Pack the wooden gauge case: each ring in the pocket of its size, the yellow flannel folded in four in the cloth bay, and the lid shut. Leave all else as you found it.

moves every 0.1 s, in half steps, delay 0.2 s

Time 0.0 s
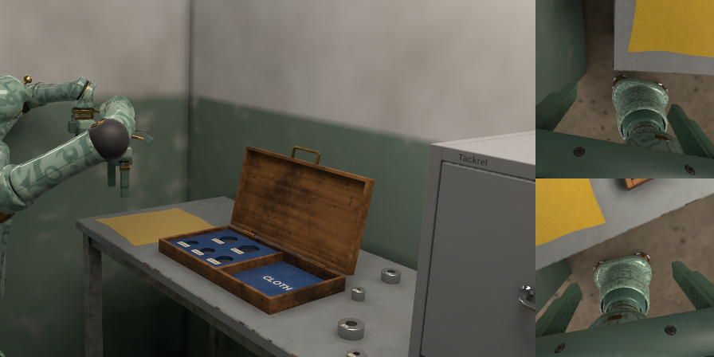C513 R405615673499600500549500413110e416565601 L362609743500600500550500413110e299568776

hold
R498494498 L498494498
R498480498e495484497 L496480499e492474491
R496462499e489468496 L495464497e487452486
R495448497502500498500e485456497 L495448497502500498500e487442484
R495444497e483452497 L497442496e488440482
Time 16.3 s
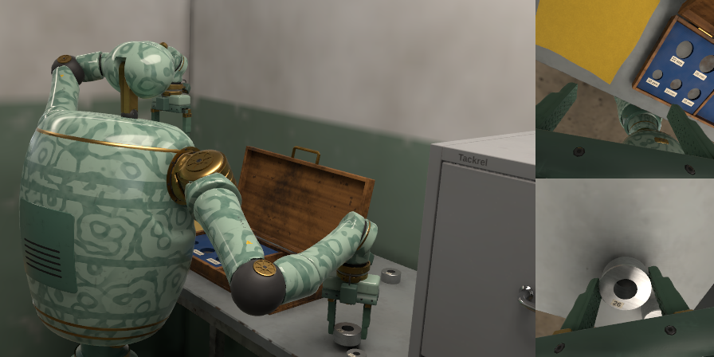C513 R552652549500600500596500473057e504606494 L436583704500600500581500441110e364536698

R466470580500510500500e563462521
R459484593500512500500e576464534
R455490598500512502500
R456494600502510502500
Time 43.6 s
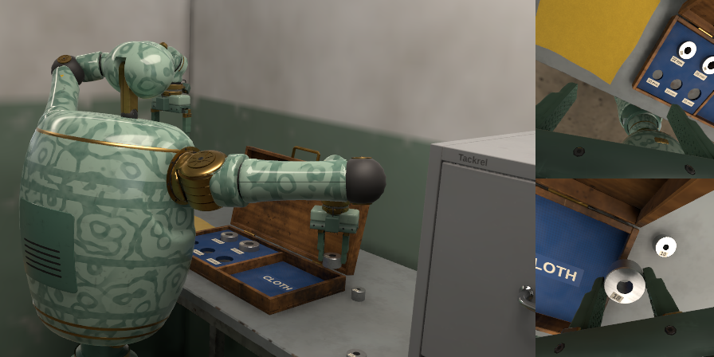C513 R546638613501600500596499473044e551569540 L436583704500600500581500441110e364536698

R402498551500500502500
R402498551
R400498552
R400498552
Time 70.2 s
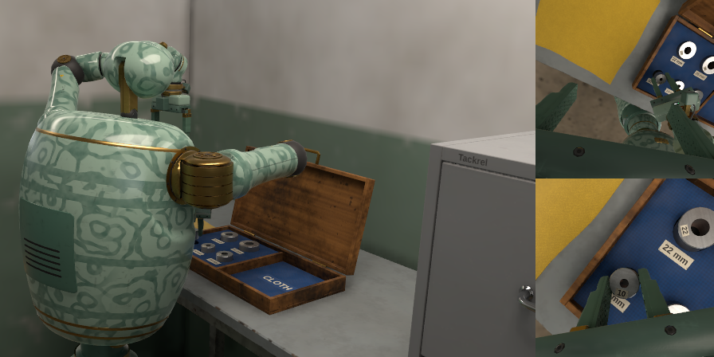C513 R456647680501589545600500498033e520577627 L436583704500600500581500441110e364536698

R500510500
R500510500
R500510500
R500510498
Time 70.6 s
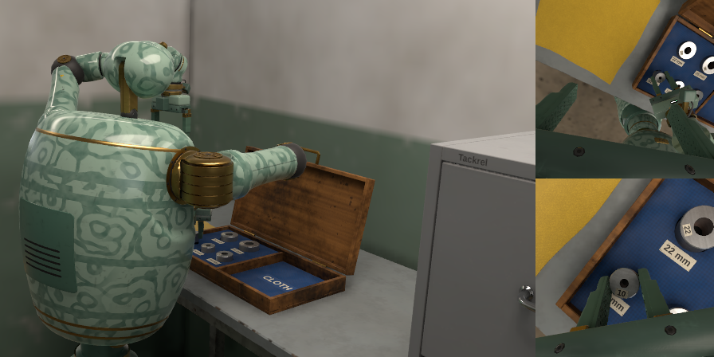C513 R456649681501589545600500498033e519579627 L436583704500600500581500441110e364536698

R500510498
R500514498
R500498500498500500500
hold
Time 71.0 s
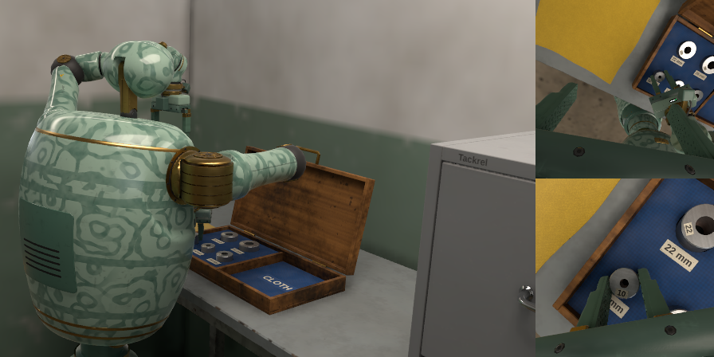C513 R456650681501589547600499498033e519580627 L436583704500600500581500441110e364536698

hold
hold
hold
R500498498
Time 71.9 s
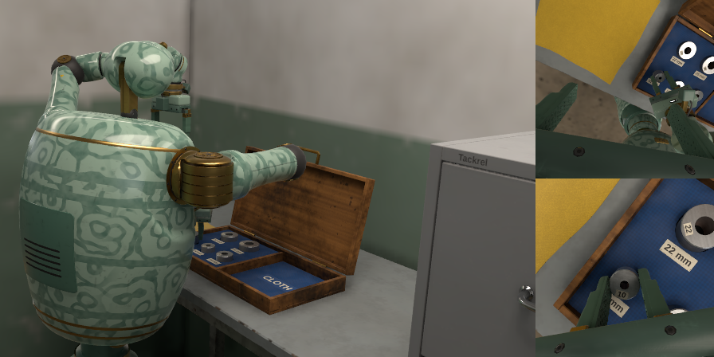C513 R456649681501589546600500498033e519578627 L436583704500600500581500441110e364536698

hold
hold
R500496498494500499500
R500494498486500501500
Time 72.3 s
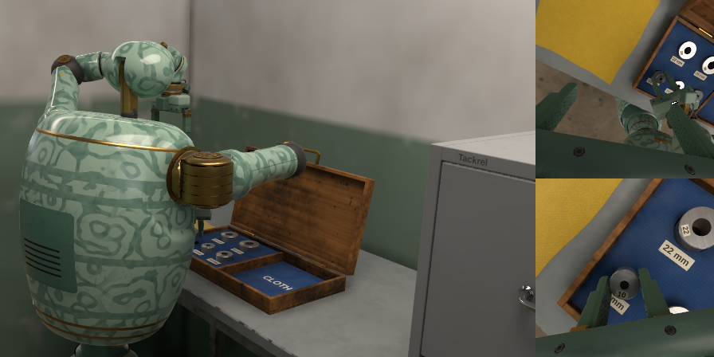C513 R456648680501589546600500498033e519578627 L436583704500600500581500441110e364536698

R498494500482500501500
R498496500482500501500
R500498500484500499500
R500500500487500498500
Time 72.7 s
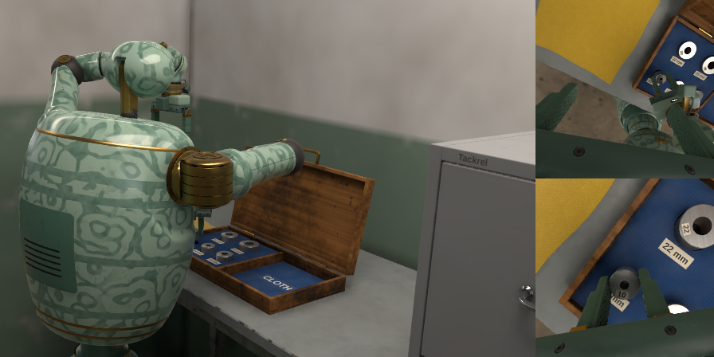C513 R456647680501593536600500499033e518576628 L436583704500600500581500441110e364536698

R500500500492500500500
hold
hold
hold
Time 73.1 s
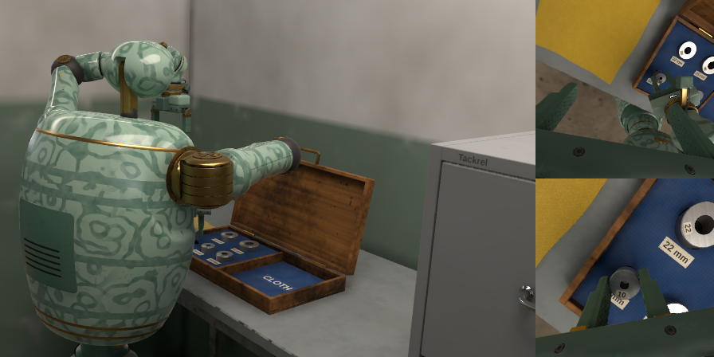C513 R456648681501596528600499499033e516575629 L436583704500600500581500441110e364536698

R500500498
R499506496
R499510496
R499510496
R500508498
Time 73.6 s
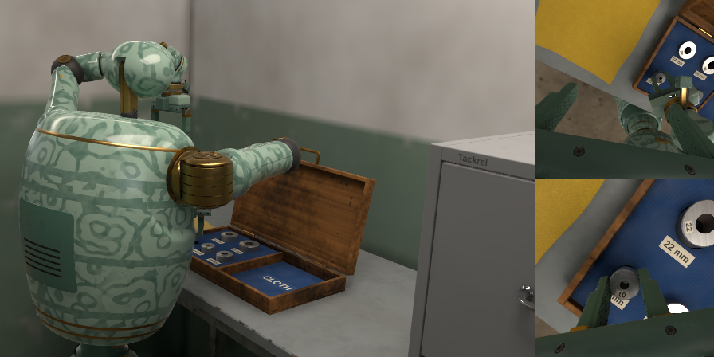C513 R456649680501596528600499499033e516576629 L436583704500600500581500441110e364536698

R498508498
R498510500
R500510500
R500510500
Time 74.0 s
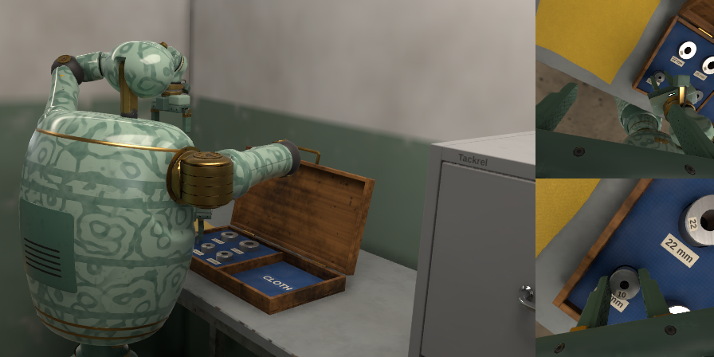C513 R456651680501596528600499499033e516578629 L436583704500600500581500441110e364536698

R500510498
R500510498
R500514498500500500500
R500498498
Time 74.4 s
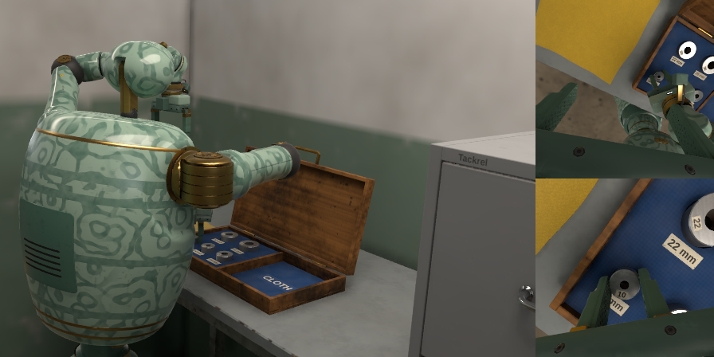C513 R456653680501596529600500499033e516579629 L436583704500600500581500441110e364536698

hold
hold
hold
hold
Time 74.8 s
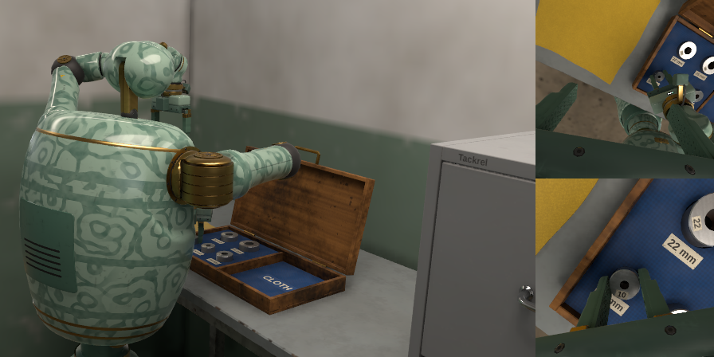C513 R456653680501596528600500499033e516579629 L436583704500600500581500441110e364536698

hold
R500500500500500500513
hold
hold
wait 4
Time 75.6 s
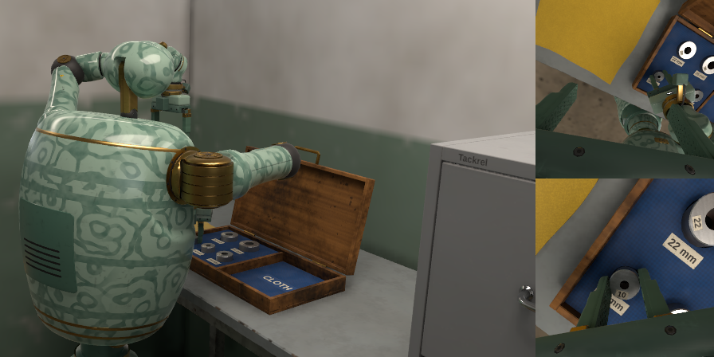C513 R456653680501596528600500499033e516579629 L436583704500600500581500441110e364536698

hold
R500490498
R499472494
R500450492
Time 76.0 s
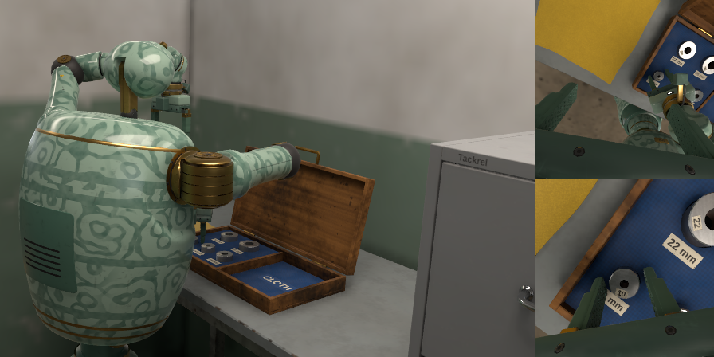C513 R456652680501596528600500499046e516579629 L436583704500600500581500441110e364536698

R498428490
R499424492
R499438496
R500460498
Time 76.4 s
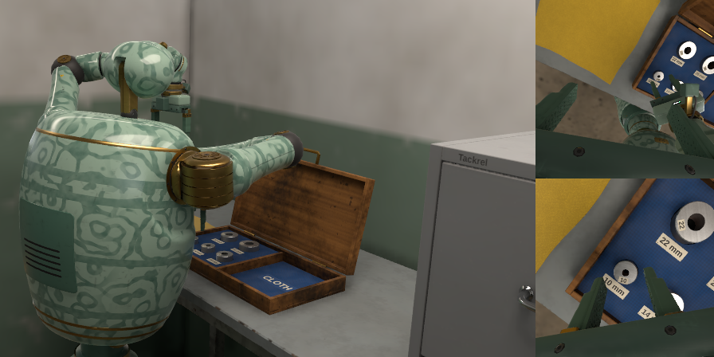C513 R456639678501596528600500499046e517569628 L436583704500600500581500441110e364536698

R500482498
hold
hold
hold
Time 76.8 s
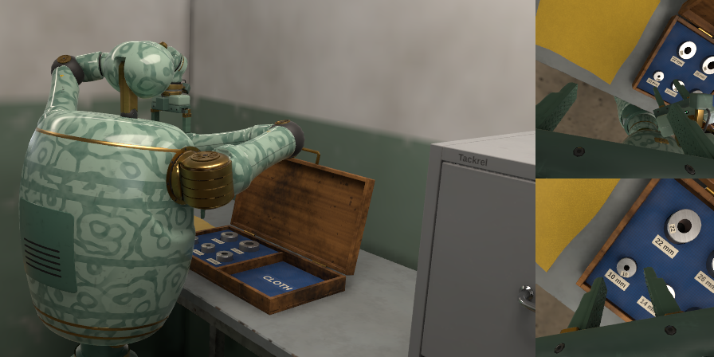C513 R456634678501596528600500499046e517565627 L436583704500600500581500441110e364536698

B501504500
B502513499
B503523497
B505533496
B506541496
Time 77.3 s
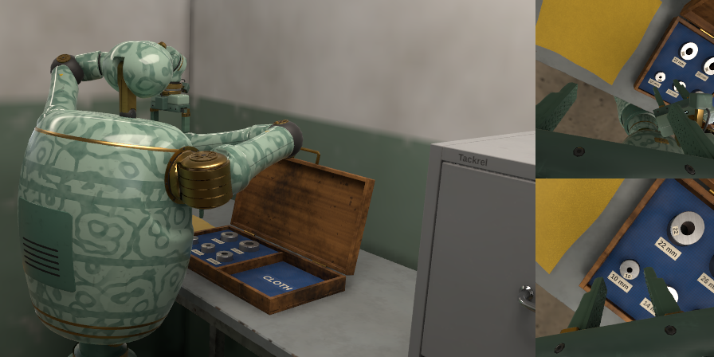C513 R454633680501596528600500498046e516565629 L434583706500600500581500441110e363536700

B507548496
B508552495
B509556494
B509558494
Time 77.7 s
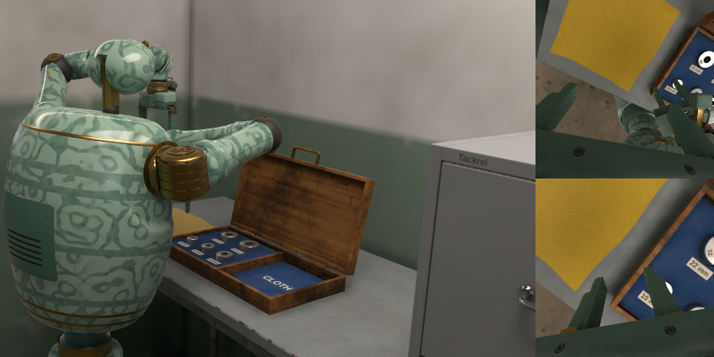C513 R439634695501596528600500497046e500565643 L420583722500600500580500440110e349536717

B509558494
B509555495
B508551495
B507546496
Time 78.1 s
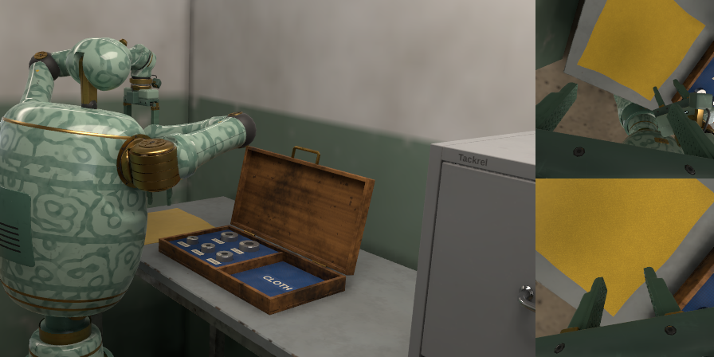C513 R424634713502596528600499495046e484565660 L405583740500600500579500439110e333536736

B506539496
B504530497
B503520498
B502510499
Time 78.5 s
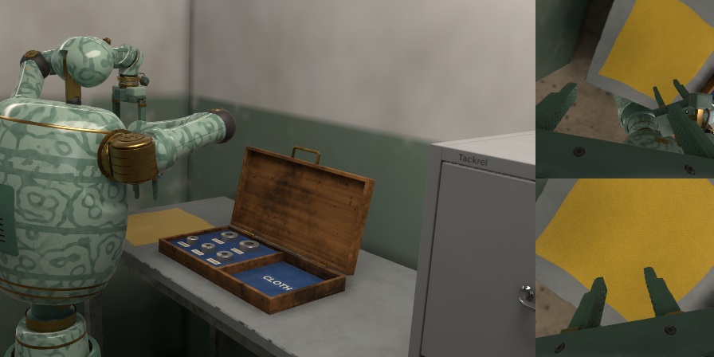C513 R414634724502596528600499494046e474565669 L395583751500600499578500438110e325536747

hold
hold
hold
hold
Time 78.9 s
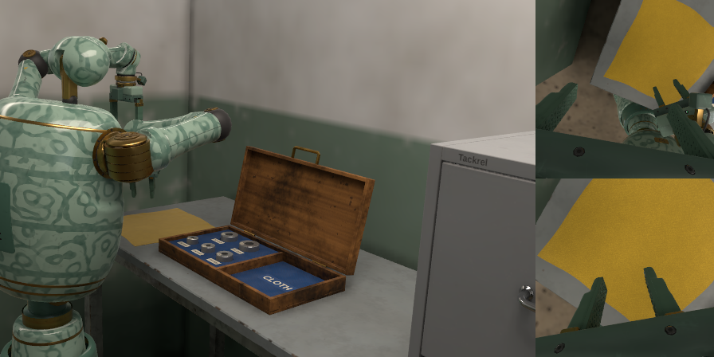C513 R412634727502596528600500494046e471565673 L393583754500600500578500438110e321536751

hold
hold
R502500498 L500500498
R511500494500494500500 L500506500500506500500
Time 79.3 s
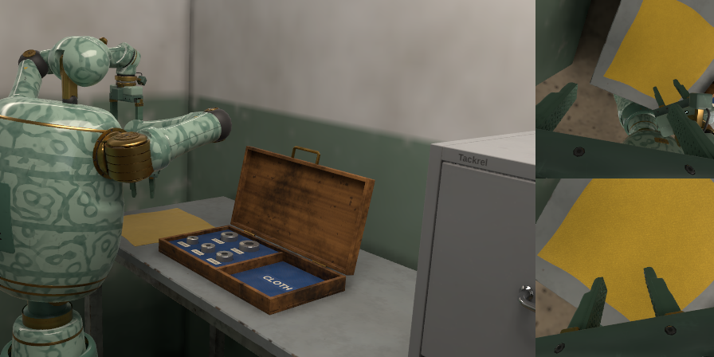C513 R412634727502596528600500494046e471565673 L393583754500600500578500438110e321536751

R522502490498488498500 L503516504500514498500
R537506483496480499500 L507526505500524498500
R551508478496472499500 L509534506501530496500
R558508475496468499500 L510538508501534496500
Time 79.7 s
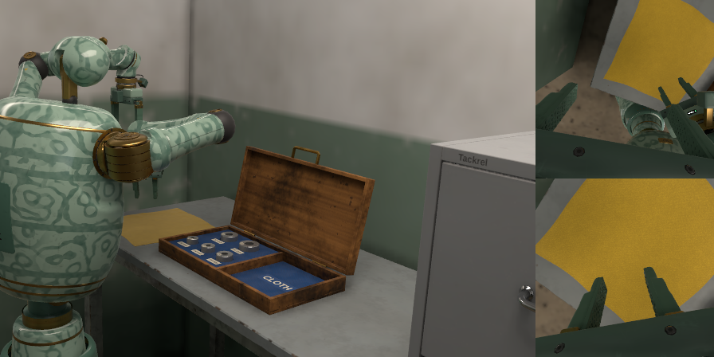C513 R415634725501596527600499500046e473566671 L394585754501600499574499432110e321538752

R560510472496468499500 L510538508499534496500
R562510472495468497500 L508540509499534496500
R564510472495468497500 L508542509501536496500
R562510474493468497500 L510540508501536496500
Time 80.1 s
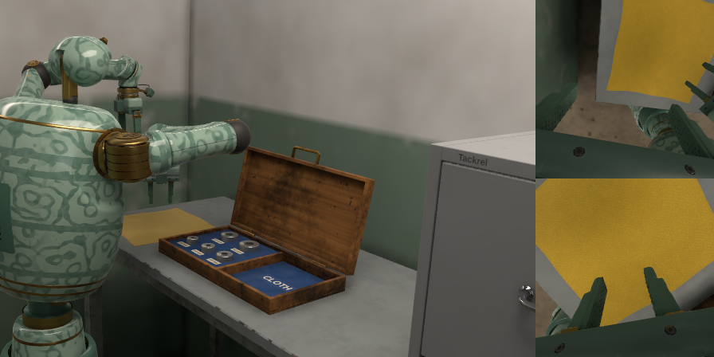C513 R428636720495597524597499523046e484571662 L396594756503600499554497416110e322545756

R556514475493468497496 L510540508501536496500
R543522480496468499500 L510540508501534496500
R530528486496472499500 L507540507499534496500
R515528493496480499500 L508540509499536496500
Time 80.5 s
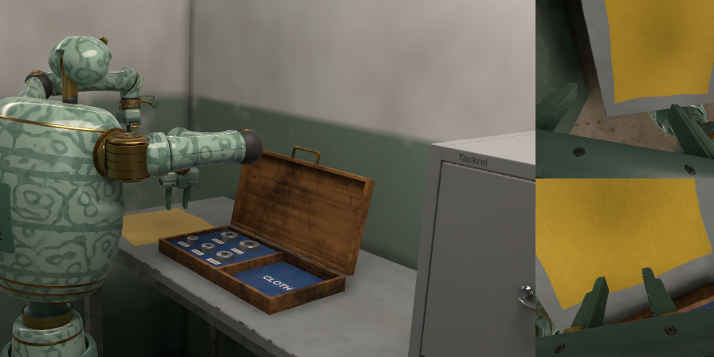C513 R440639715491598518589499546042e492575651 L398603758506600498529496404110e322553759

R506524497498486498500 L508540509501536496500
R500514498 L508540509501534496500
R500504498500498498497 L509540506499534496500
L509540506499536496500
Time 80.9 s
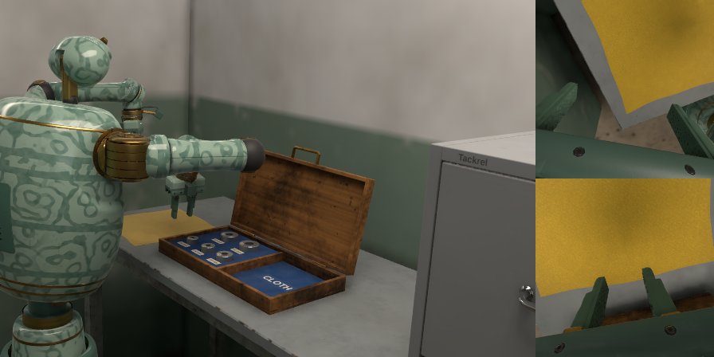C513 R443645713489598514581500559042e494580648 L400612760508600496503496400110e323561762

L508542509501536496500
L508540509501536496500
L509540506501534496500
L509540506501534496500
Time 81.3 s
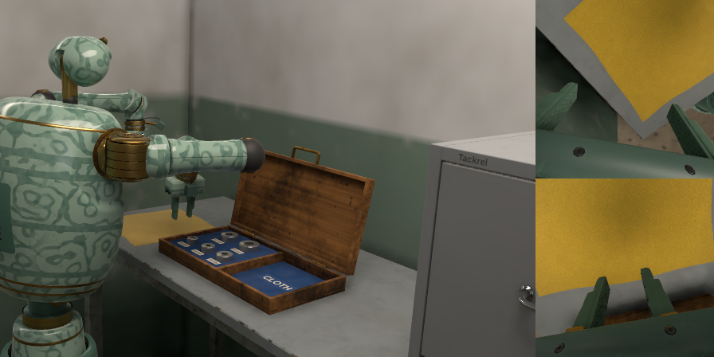C513 R443645713490598514581500559039e494580649 L402622762509599493473496404110e325570763

L508540509501536496500
L508540509499536494500
L507540507499534496500
L507540507501536496500
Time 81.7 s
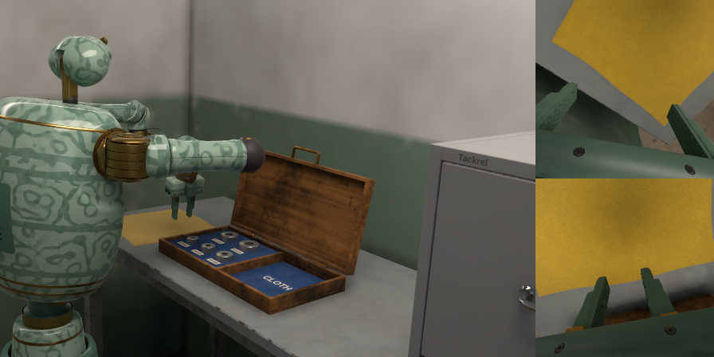C513 R443645713490598514581500559039e494580649 L404631764510599490448497414110e326577764

L507538505501536496460
L505538503501534496460
L502538502501530496460
L500530500499524496470
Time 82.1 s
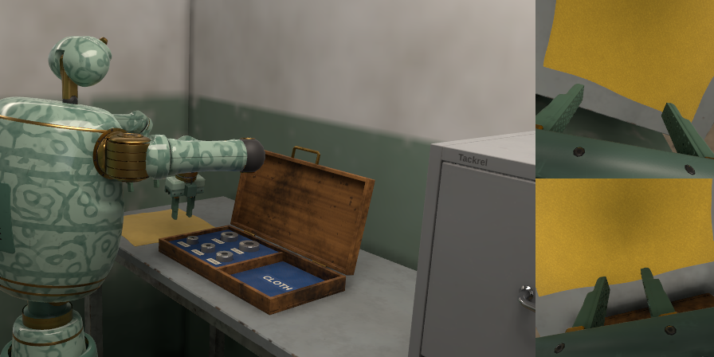C513 R443645713490598514581500559039e494580649 L405640765510599487427499431070e328583763

L500518500500516498500
L500508500
L500502498
hold
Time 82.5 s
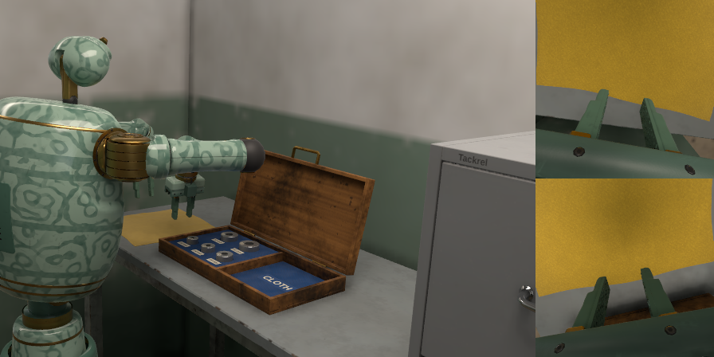C513 R443645713490598514581500559039e494580649 L405645766510598486419500441040e328587763

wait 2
L500498500500502500500
R498508498 L500508498
R497524494 L497524494
R495540493 L495540493
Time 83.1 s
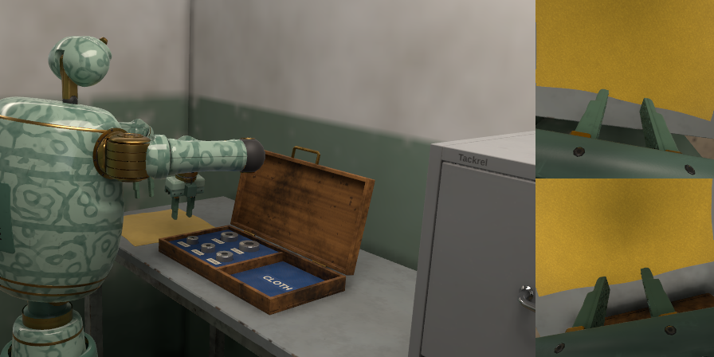C513 R443645713490598514581500559039e494580649 L405645766510598486419500442040e328587763

R495548493 L492548491
R493548493 L492550491
R495544493 L493544493
R495530495 L495530495
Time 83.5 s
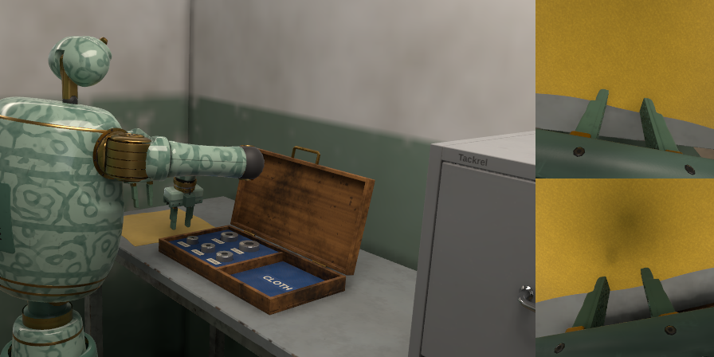C513 R442654712490599514581500559039e494585649 L404654764510598486419500442040e328591762

R497512496
hold
hold
hold
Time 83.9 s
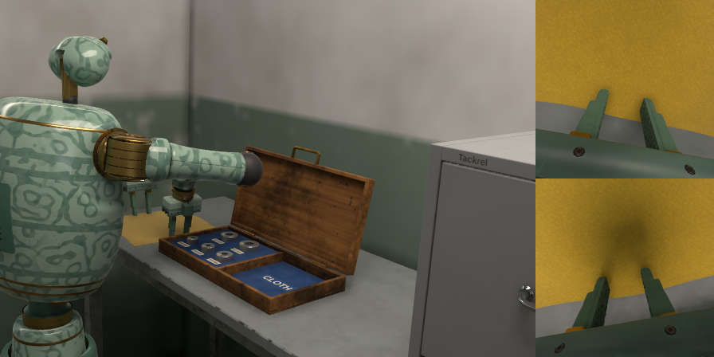C513 R441659711490598514581500559039e493590648 L403660763510598486419500442040e327594762

R500500500
R500502500 L500502498
R498504500 L500504498
R498504500 L500506498
hold
L500506498
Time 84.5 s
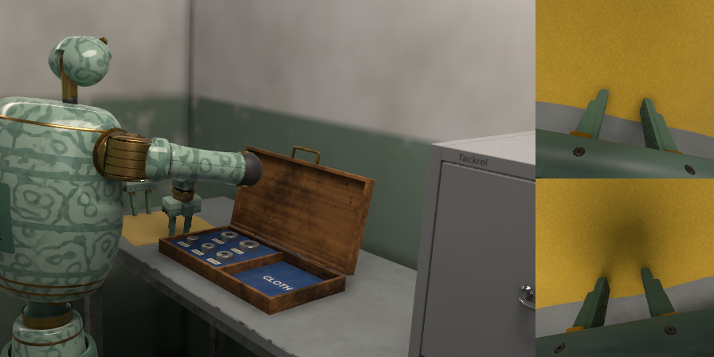C513 R441660711490598514581500559039e493590649 L403660763510599486419500442040e327594762

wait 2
R500506500500500500490 L500506498500500500490
R500504500500500500490 L500504498500500500490
R500504500500500500490 L500504500500500498490
R500504500500500500490 L500504500500500498490
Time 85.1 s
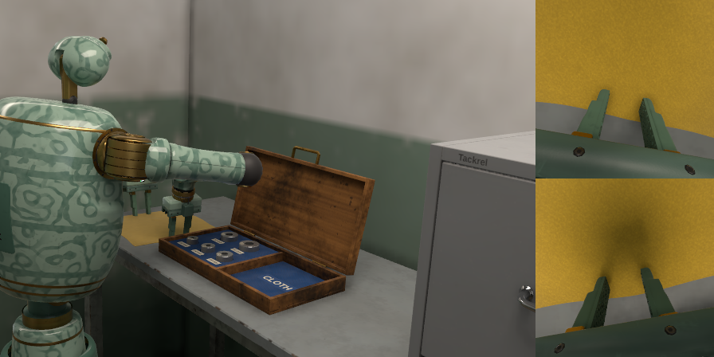C513 R441660711490598514581500559038e493590649 L403660763510599486419500442030e327594762

R500504500500500500490 L500506500500500500490
R500504500500500500490 L500506500500500500490
R500504500500500500490 L500504500500500500495
R500504500500500500495 L500506500500500500495
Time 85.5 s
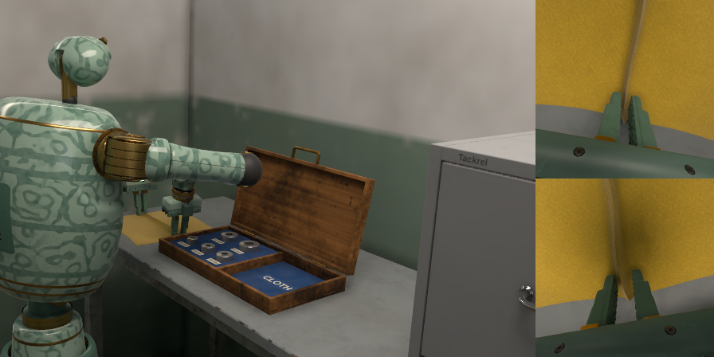C513 R441660711489598514581500559010e493590649 L403660763510599486419500442010e327595762

R500504500500500500495
hold
R500506500 L500504500
hold
L500506500
R500504500
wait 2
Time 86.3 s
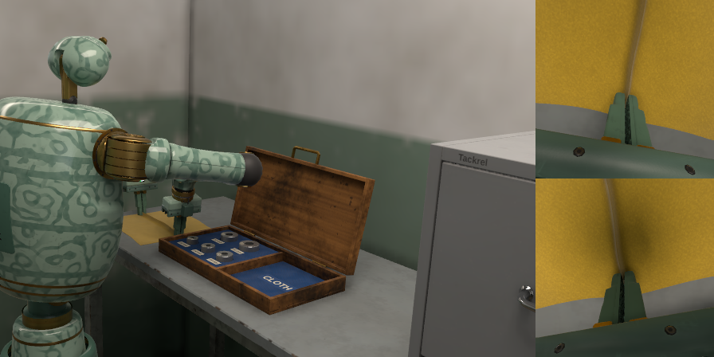C513 R441660711489598514581500559003e493590649 L403660763510599486419500442003e327595762

hold
hold
R500506500
hold
R500504500 L500504500
hold
L500506500
hold
R500506500
hold
hold
R500504500
hold
hold
hold
R500506500
hold
hold
R500504500
hold
hold
R500506500 L500504500
hold
L500506500
R500504500
hold
hold
hold
R500506500
hold
hold
R500504500
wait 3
R500506500
hold
hold
R505486503 L505486503
R512462508500498500500 L510462508500498500500
R519432517 L519432515
R529414523500498500500 L526412519500498500500
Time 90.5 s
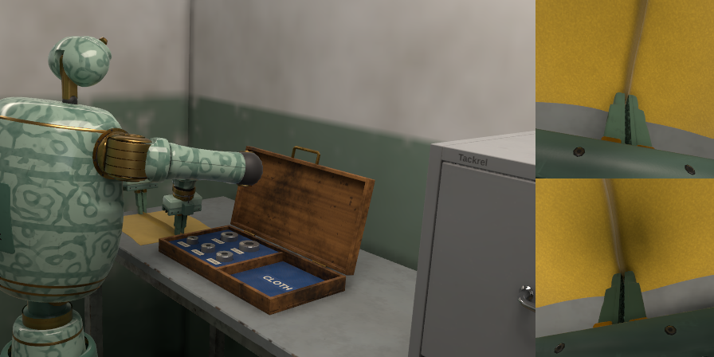C513 R442658712489598514581501559002e493589649 L404658764510599486419500442002e328594762

R539408533500498500500 L534406528500496500500
R546410540500498498500 L541410535
R551414543500496498500 L546416538500496500500
R553418545 L548420540
